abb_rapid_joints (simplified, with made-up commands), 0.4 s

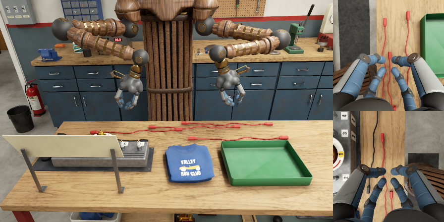R joints 42 101 -104 127 88 -95 -51, 542 -230 170, -1 -39 -92, -70 66 -28, 27, tips 0 -24 178, 23 0 177, 0 22 177, -22 0 177. L joints 64 85 -94 132 74 -111 -70, 527 367 176, 1 39 -92, 72 64 27, 31, tips 0 25 178, 25 0 178, 0 -25 178, -25 0 178. Torso joints 358. Base. Camera 1666 49 787, -86 -4 -51, -3 100 -3
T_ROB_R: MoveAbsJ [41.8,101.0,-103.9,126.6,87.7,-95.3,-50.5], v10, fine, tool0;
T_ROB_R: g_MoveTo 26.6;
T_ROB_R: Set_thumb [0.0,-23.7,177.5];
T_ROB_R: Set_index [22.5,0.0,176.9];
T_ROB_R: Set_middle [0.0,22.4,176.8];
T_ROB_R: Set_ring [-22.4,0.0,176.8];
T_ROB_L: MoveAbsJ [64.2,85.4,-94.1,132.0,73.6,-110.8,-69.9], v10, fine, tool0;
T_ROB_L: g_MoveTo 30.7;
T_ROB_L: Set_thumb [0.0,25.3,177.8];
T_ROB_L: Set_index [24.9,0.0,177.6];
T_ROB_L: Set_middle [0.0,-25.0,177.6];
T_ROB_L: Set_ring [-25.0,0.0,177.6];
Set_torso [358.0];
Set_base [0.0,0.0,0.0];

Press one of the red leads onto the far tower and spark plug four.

T_ROB_R: MoveAbsJ [26.7,96.0,-108.0,120.3,87.0,-98.1,-40.8], v300, fine, tool0;
T_ROB_R: g_MoveTo 31.3;
T_ROB_R: Set_thumb [0.0,-26.1,179.3];
T_ROB_R: Set_index [25.5,0.0,178.9];
T_ROB_R: Set_middle [0.0,25.4,178.9];
T_ROB_R: Set_ring [-25.4,0.0,178.9];
T_ROB_L: MoveAbsJ [60.4,89.0,-102.4,130.8,71.5,-105.3,-65.2], v100, fine, tool0;
T_ROB_L: g_MoveTo 20.5;
T_ROB_L: Set_thumb [0.0,25.9,178.3];
T_ROB_L: Set_index [25.5,0.0,178.7];
T_ROB_L: Set_middle [0.0,-25.5,178.7];
T_ROB_L: Set_ring [-25.5,0.0,178.7];
Set_torso [357.1];
Set_base [0.0,0.2,0.0];
